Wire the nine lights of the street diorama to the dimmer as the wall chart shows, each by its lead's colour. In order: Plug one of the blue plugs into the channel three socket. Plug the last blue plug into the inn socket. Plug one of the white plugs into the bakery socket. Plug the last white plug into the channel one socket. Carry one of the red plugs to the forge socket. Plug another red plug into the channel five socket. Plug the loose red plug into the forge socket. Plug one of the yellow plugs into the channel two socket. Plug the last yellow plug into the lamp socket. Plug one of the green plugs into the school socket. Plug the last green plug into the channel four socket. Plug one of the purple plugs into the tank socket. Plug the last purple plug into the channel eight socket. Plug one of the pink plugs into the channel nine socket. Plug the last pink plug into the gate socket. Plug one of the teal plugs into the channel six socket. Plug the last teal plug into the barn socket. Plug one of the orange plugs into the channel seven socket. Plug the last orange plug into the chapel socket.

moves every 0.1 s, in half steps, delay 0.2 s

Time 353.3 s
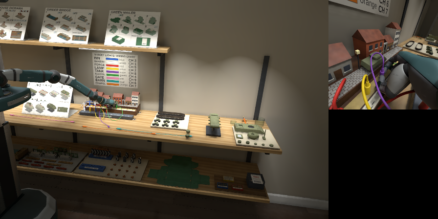C520 R385694777501582558598489514001t519536606i520558608m506545563e302607692

Rt500502498i500499497m500500506
Rt499494500i498508499m500497509
Rt500492501i498509500m500499508
Rt500491502i498510501m500500506
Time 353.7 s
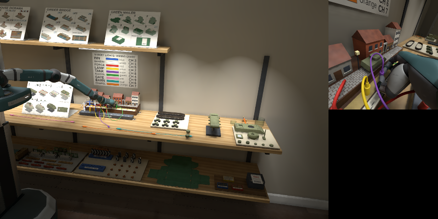C520 R385694777501582557599490513001t518535607i520557607m506544567e302606692

Rt500496500i498508501m500501503
Ri498506500
R498498501i498505500
R500492489501502502500t500501499i498503500
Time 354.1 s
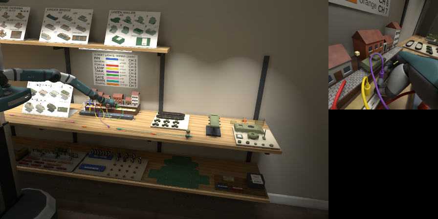C520 R385694778500582557599490513013t518527607i518566608m506544574e302606692

R502480478501504502500
R502452478
R501426485i499500500
R497402491i500498500
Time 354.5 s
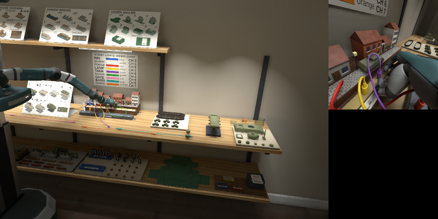C520 R385691774501582557599491512013t518528606i517569608m506544574e303598691

R490390489i500497500
R471394472i501497500
R450412452i500498500
R438436442501500502500
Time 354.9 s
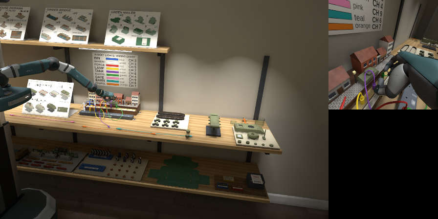C520 R382668770501582558599491511012t518528606i517567608m506544574e301575688

R435460441
R443478451499500503500
R457484465
R476492481
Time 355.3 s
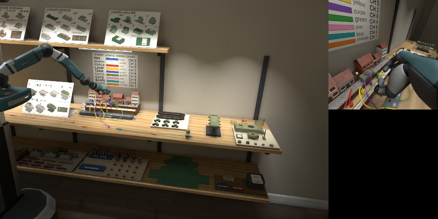C520 R371658759502581558599491510012t518528606i517567608m506544574e295556682

R491498493
hold
hold
B503500500
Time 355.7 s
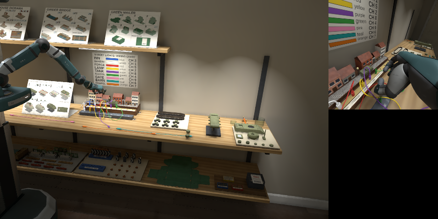C520 R367657756501582557599491510012t518528606i517567608m506544574e293553681

B510500500
R502500499500500500500 B516500500
B513500500
hold
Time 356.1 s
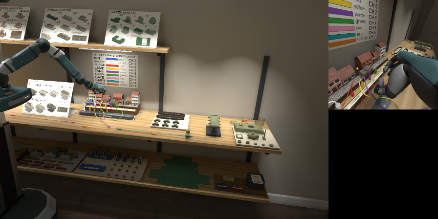C520 R369656755501582557599491510012t518528606i517567608m506544574e297553681

hold
hold
hold
hold
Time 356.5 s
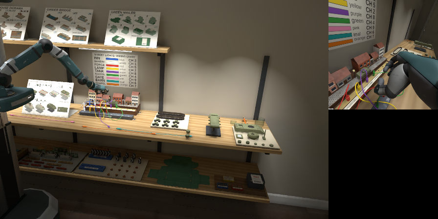C520 R371656755501582557599491510012t518528606i517567608m506544574e298553680

R498500501
hold
hold
hold
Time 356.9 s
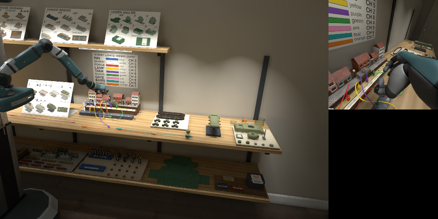C520 R371657755501582557599491510012t518528606i517567608m506544574e298553680

hold
R510508481492496496500
R524516461484494491500
R535526440476490487500
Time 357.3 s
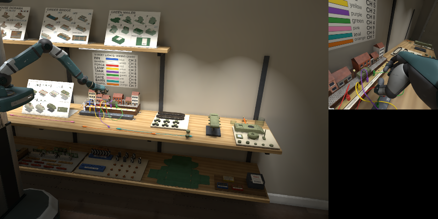C520 R372657755501582557599491511012t518528606i517567608m506544574e298553680

R541532425469486486500
R543540409464484483500
R547544397460480483500
R547548391456478484500
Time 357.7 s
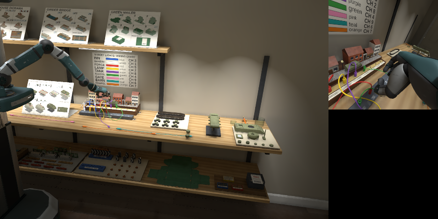C520 R379663741506591540597485521012t518528606i517567608m506544574e303555675

R543548390457478486500
R538550388457476488500
R532550386458476490500
R526554386459474492500
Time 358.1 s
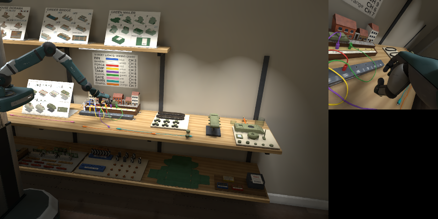C520 R389674717512599511590484542012t518528606i517567608m506544574e310559668

R522556392459474494500
R517558406466478495500
R511560426473482497500
R506558457484490497500
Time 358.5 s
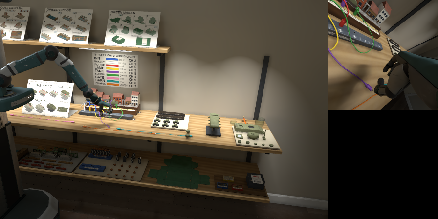C520 R394686693518597485579495561012t518528606i517567608m506544574e317565662

R503548484
R500530496
R501510497500500500500
R499500498
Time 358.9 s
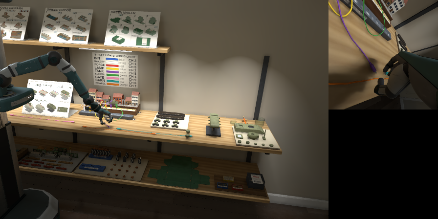C520 R395697686520595477575500566012t518528606i517567608m506544574e320572660

hold
R501500504
R504506518499496498500
R507512530497490497500
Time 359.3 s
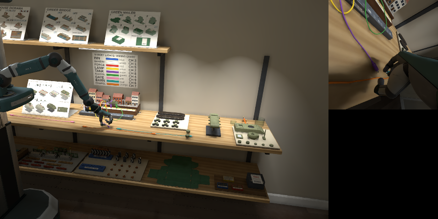C520 R395697685520595477575500566012t518528606i517567608m506544574e320572660

R508526533497488497500
R505536530497490497500t500503500i501496500
R502534518t500501499i501498499m500500499
R501524508499498498500t500503500i501496500m500500501
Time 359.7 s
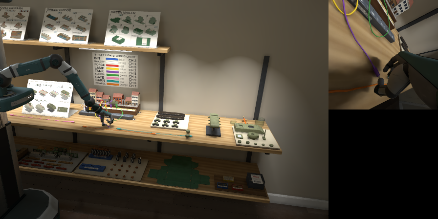C520 R397702692524594476570500571011t518528606i517566608m506544574e321578664

R499514503498494494500i500499500m500500501
R500504500493488488500t500501500i500498500m500500499
R497502499487480483500t500503499i500496499m500500497
R498502501484476480500t500504498i500495498
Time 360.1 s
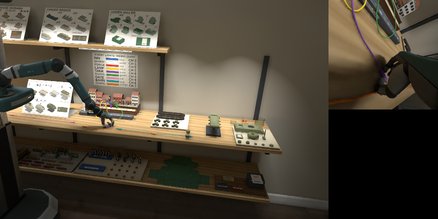C520 R397705693528593475568499574007t518531606i518563607m506544575e321581665

R498502501482474475500i501495498m500500497
R498500501481472471500i500497499m500500497
R497500499480474473500t500500501i500499501m500500497
R500500500480478475500t501501500m500500497
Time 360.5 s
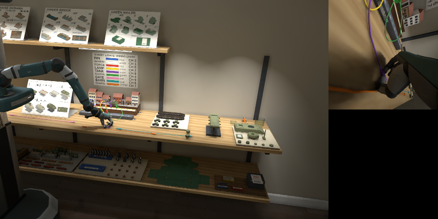C520 R398705693547584472553499585002t518534605i519559606m506544571e321582666

R500502500484482480500t500500501m500500497
R499502498488486485500t500501500i500499500
R499502498493492492500t500502499i500498499m500501498
R501502497496496495500t500503499i500497499m500501498
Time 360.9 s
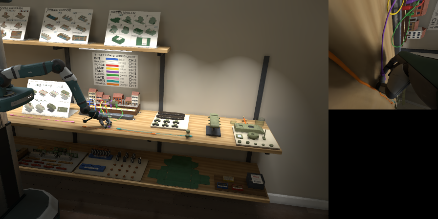C520 R398705693564571470540502592002t518534605i518559607m506544567e321584667

R499502498496494489500i501496499m500501498
R499502498493492481500t501504499m500500498
R500502500494494485500t501504498m500500498
Rt501505498i501495498
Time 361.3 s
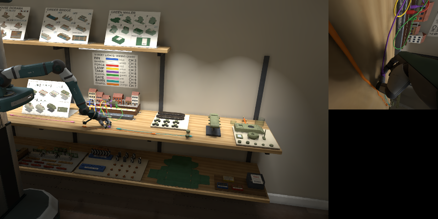C520 R398704693571564471535503594002t518534606i519558607m506545565e321586667

hold
R499502498500500500500
Rt500506498
Rt501507497i501494498
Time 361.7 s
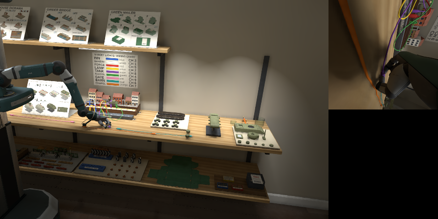C520 R399704693575560471533503594002t518534606i519558607m506545563e322587667

Rt502513493i502489494m500500501
R502500499t502518490i503484491
R502488499i502484490m500501500
R500472500501502502500t502518489m500500499
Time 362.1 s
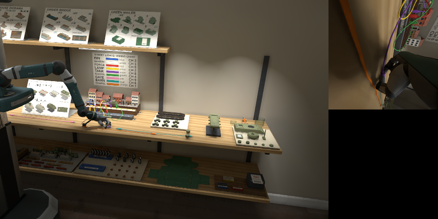C520 R399704693575560471533503594001t518535606i520558607m506545564e322587667

R504452505508504504500t502515491i502487492
R509442514515510507500t502510494i501490495m500500498
R518440525529518515500t502508496i500492496
R524448536542524521500
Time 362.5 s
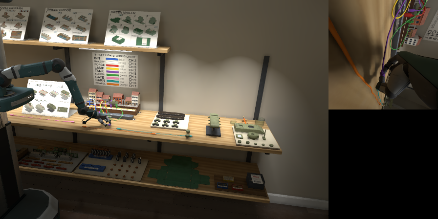C520 R399697694573562472535500594001t517535606i521558608m506545563e320579667

R527454543547528523500
R526460546549530522500t501509495i501491495m500500501
R526464546550530524500t501511494i501490494
R526464546550530524500t502513492i502488493
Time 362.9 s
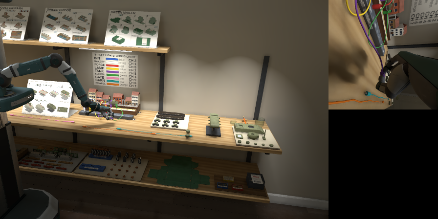C520 R403687702558579481553480582001t518535606i519558608m506545562e318573667

R524466547550532524500t502515491i503487492
R522468547550532526500t502517490i503485491
R522470547550532524500t502518489i501484489
R522470547550532524500
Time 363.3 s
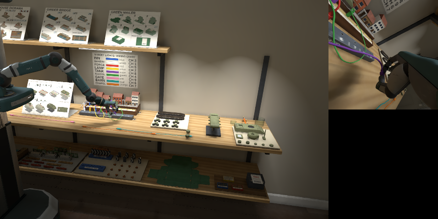C520 R409679714538592505577466553001t518535607i518558608m506545563e317573668

R520472548548532525500
R518474549548530527500
R516478549548532527500
R517480551548532527500
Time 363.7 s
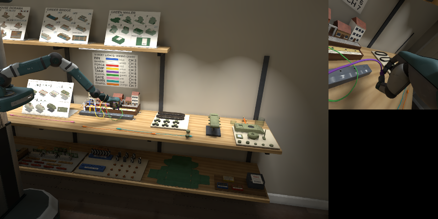C520 R412674724526593528591467525001t518535607i519558608m506545563e317575671

R518484553548532527500
R516496554546530526500
R514524555540524521500
R512554551530518517500
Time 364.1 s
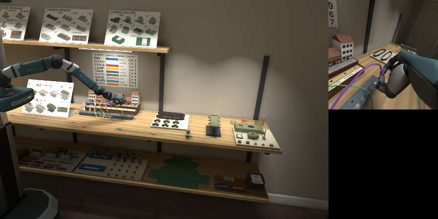C520 R415670736517582554598484493001t518535607i519558608m506545563e317581674

R509572535516508509500
R505576519
R502564506502500499500
R500548500
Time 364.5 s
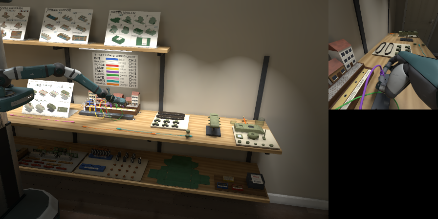C520 R418681746515573566598497481001t518535607i519558608m506545563e318599677

R499524498t502517490i502485491
Rt501513492i501489493m500500499
Rt501509495i501493496
hold
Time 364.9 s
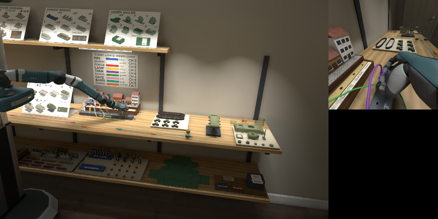C520 R418690747515573567598496481001t518535607i519558608m506545563e317606677

R502500499
R501504502497498497500m500500501
R501508502494494496500
R501510502492494495500
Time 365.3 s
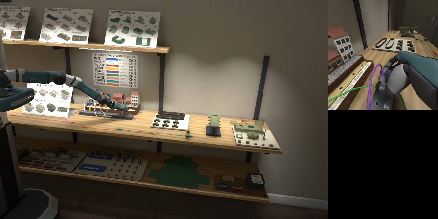C520 R418690746516573566598496481001t518535606i520558608m506545562e317607677

R501508502492494496500
R500506500495496498500
hold
hold
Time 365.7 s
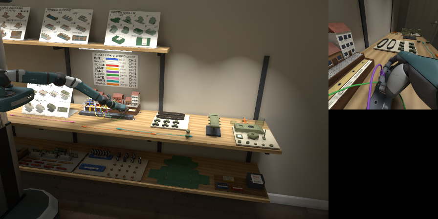C520 R418692747515576563599492486001t518535606i520558608m506545563e317609677

hold
R497502499
R496506500
R497508499
R500508500
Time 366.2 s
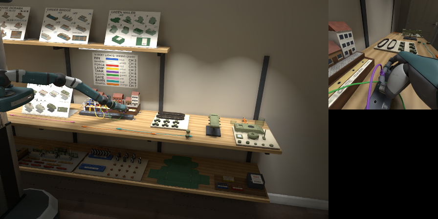C520 R418692747515576563599492486001t518535606i520558608m506545563e317609677

R500506496
R500504494
R500504494i500492496
Rt501511494i501490495
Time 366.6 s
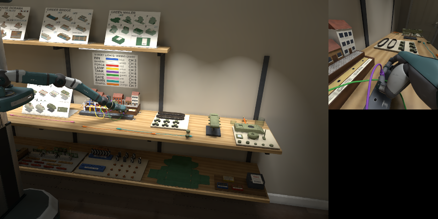C520 R417694746515576563599492486001t519535606i520558608m506545563e317610677

Rt501513492i502488493
Rt501515491i503487492
Rt500517490i500485490
Ri498486491
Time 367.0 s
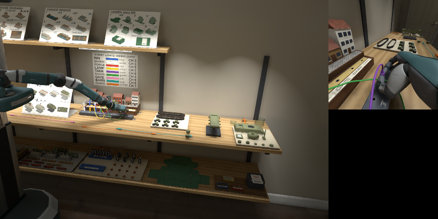C520 R417694746515576563599492486001t519535606i524556607m506545563e317610677

Rt502518490i503484490
Rt502519489i503483489
Rt501519488
Rt501519488
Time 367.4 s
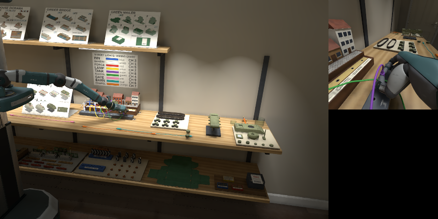C520 R417694746515576563599492486001t519535607i518557608m506545563e317610677

R500504500
R502506499
R502508499
R499512498
